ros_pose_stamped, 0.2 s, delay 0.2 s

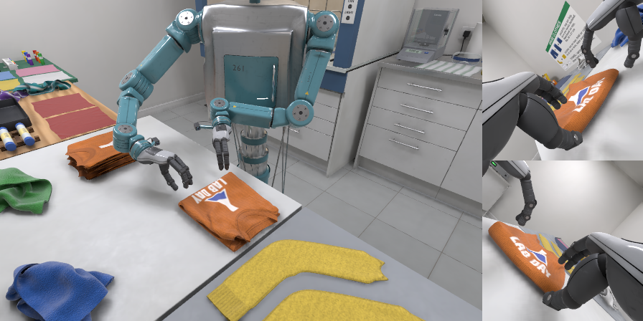R 555 -130 877, 22 53 -82, 32 75 57, 54, tips 15 12 124, 21 82 125, 4 82 125. L 440 -37 878, 51 19 -84, -79 -29 -54, 55, tips 15 -12 124, 21 -82 125, 4 -82 125. Base. Camera 1145 164 1364, -83 -16 -54, -19 98 0
right_pose: {position: {x: 0.5553, y: -0.1298, z: 0.8771}, orientation: {x: 0.188, y: 0.935, z: 0.295, w: 0.057}}
right_gripper: {position: 0.0545}
right_thumb: {thumb_x: 0.0151, thumb_y: 0.0122, thumb_z: 0.1244}
right_index: {index_x: 0.0214, index_y: 0.0817, index_z: 0.1251}
right_middle: {middle_x: 0.0038, middle_y: 0.0817, middle_z: 0.1253}
left_pose: {position: {x: 0.4403, y: -0.0366, z: 0.8775}, orientation: {x: -0.787, y: 0.548, z: -0.161, w: 0.233}}
left_gripper: {position: 0.0547}
left_thumb: {thumb_x: 0.0151, thumb_y: -0.0121, thumb_z: 0.1243}
left_index: {index_x: 0.0213, index_y: -0.0816, index_z: 0.1252}
left_middle: {middle_x: 0.0038, middle_y: -0.0820, middle_z: 0.1251}
base: {forward: 0.0000, left: 0.0000, turn_left: 0.000}

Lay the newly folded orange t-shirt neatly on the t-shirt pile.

right_pose: {position: {x: 0.5651, y: -0.1165, z: 0.8651}, orientation: {x: 0.188, y: 0.935, z: 0.295, w: 0.057}}
right_gripper: {position: 0.0549}
right_thumb: {thumb_x: 0.0152, thumb_y: 0.0118, thumb_z: 0.1244}
right_index: {index_x: 0.0214, index_y: 0.0819, index_z: 0.1251}
right_middle: {middle_x: 0.0038, middle_y: 0.0818, middle_z: 0.1252}
left_pose: {position: {x: 0.4507, y: -0.0345, z: 0.8645}, orientation: {x: -0.787, y: 0.548, z: -0.161, w: 0.233}}
left_gripper: {position: 0.0545}
left_thumb: {thumb_x: 0.0153, thumb_y: -0.0121, thumb_z: 0.1243}
left_index: {index_x: 0.0212, index_y: -0.0822, index_z: 0.1252}
left_middle: {middle_x: 0.0038, middle_y: -0.0814, middle_z: 0.1249}
base: {forward: 0.0001, left: 0.0002, turn_left: 0.000}
